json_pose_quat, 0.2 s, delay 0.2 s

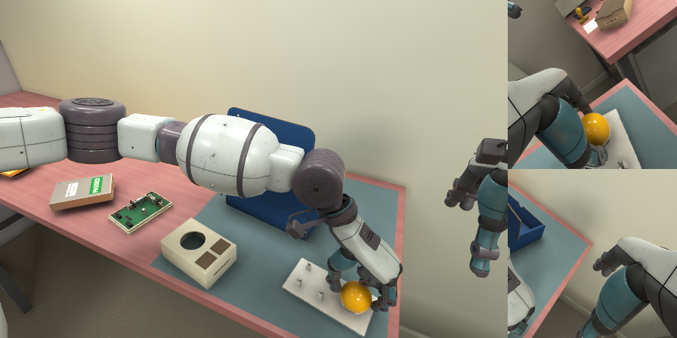R 560 -612 230, 0 -1 -100, 100 0 0, 119, tips 21 -14 152, 30 130 154, 6 130 155. L 517 -489 44, 1 -1 -100, 18 98 -1, 37, tips 21 -17 153, 21 -95 155, 9 -54 93. Camera 152 -403 546, 78 28 -56, 35 -94 2
{"right": {"position": [0.560, -0.612, 0.230], "rotation": [0.003, 0.707, 0.708, -0.001], "gripper": 0.119, "thumb": [0.021, -0.014, 0.152], "index": [0.030, 0.130, 0.154], "middle": [0.006, 0.130, 0.155]}, "left": {"position": [0.517, -0.489, 0.044], "rotation": [0.003, 0.090, 0.996, -0.003], "gripper": 0.037, "thumb": [0.021, -0.017, 0.153], "index": [0.021, -0.095, 0.155], "middle": [0.009, -0.054, 0.093]}}

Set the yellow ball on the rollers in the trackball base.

{"left": {"position": [0.517, -0.487, 0.058], "gripper": 0.018, "thumb": [0.022, -0.033, 0.151], "index": [0.023, -0.081, 0.153], "middle": [0.009, -0.054, 0.087]}}
